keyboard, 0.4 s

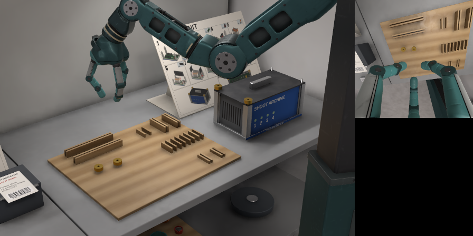R -176 580 1261, 0 100 0, 100 0 -1, 37, tips 0 -27 152, 23 14 153, -23 14 152. Base. Camera 816, 0 46 89, 100 1 0

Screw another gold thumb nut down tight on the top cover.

> f36 w1
